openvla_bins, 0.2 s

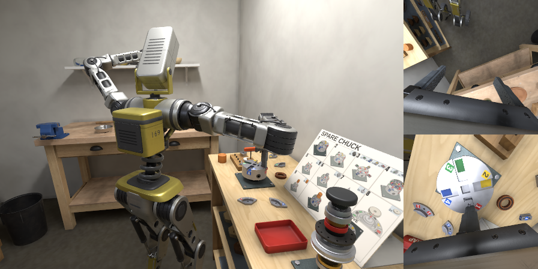R 287 137 961, 3 96 28, 62 -24 75, 0. L -325 -265 1273, 3 96 28, -87 -12 48, 110. Base. Camera 509, -3 -96 -28

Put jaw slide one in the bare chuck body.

124 127 131 128 128 128 0 128 128 128 128 128 128 255 128 128 128
